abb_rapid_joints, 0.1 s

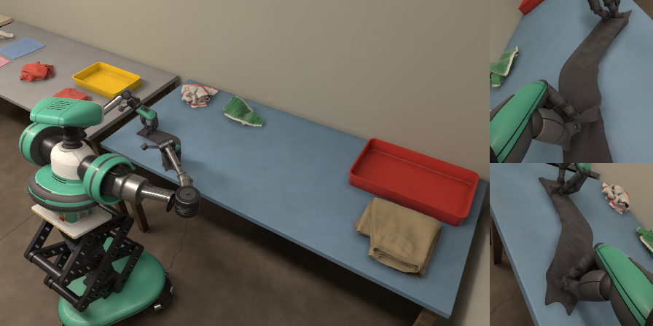R joints 73 73 -60 136 69 -60 28, 446 -141 28, -4 6 -100, 81 59 0, 0, tips 14 45 124, 22 50 126, 4 53 126, -13 49 122, -28 51 110. L joints 65 30 -33 89 75 -89 -33, 580 111 27, -7 -2 -100, -31 95 1, 0, tips 15 -37 124, 22 -51 126, 3 -51 125, -13 -49 122, -28 -50 110. Torso joints 126. Base. Camera -477 -1229 1296, 60 42 -68, 55 -83 -3
T_ROB_R: MoveAbsJ [72.8,73.5,-59.7,136.2,69.1,-59.7,28.0], vmax, fine, tool0;
T_ROB_R: g_MoveTo 0.0;
T_ROB_R: Set_thumb [14.3,45.1,124.0];
T_ROB_R: Set_index [21.6,49.9,125.5];
T_ROB_R: Set_middle [3.6,52.6,126.0];
T_ROB_R: Set_ring [-12.7,48.6,121.7];
T_ROB_R: Set_little [-28.2,50.6,109.8];
T_ROB_L: MoveAbsJ [65.3,30.2,-32.7,89.5,75.4,-89.0,-33.4], vmax, fine, tool0;
T_ROB_L: g_MoveTo 0.0;
T_ROB_L: Set_thumb [14.8,-36.9,124.3];
T_ROB_L: Set_index [21.5,-50.7,125.8];
T_ROB_L: Set_middle [2.8,-51.0,124.7];
T_ROB_L: Set_ring [-12.7,-48.6,121.9];
T_ROB_L: Set_little [-28.1,-50.3,109.5];
Set_torso [125.5];
Set_base [0.0,0.0,0.0];

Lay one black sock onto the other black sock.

T_ROB_R: MoveAbsJ [72.7,74.1,-59.7,136.7,69.2,-59.4,28.0], vmax, fine, tool0;
T_ROB_R: g_MoveTo 22.2;
T_ROB_R: Set_thumb [15.1,25.0,125.0];
T_ROB_R: Set_index [21.6,69.2,126.6];
T_ROB_R: Set_middle [3.9,70.4,125.9];
T_ROB_R: Set_ring [-13.2,70.8,122.3];
T_ROB_R: Set_little [-28.9,74.6,109.9];
T_ROB_L: MoveAbsJ [65.2,30.4,-32.6,89.5,75.4,-89.0,-33.5], vmax, fine, tool0;
T_ROB_L: g_MoveTo 21.3;
T_ROB_L: Set_thumb [15.3,-24.6,123.7];
T_ROB_L: Set_index [21.0,-68.6,125.8];
T_ROB_L: Set_middle [3.9,-66.8,124.6];
T_ROB_L: Set_ring [-13.2,-72.3,121.9];
T_ROB_L: Set_little [-28.8,-71.8,110.2];
Set_base [-0.2,0.0,0.0];
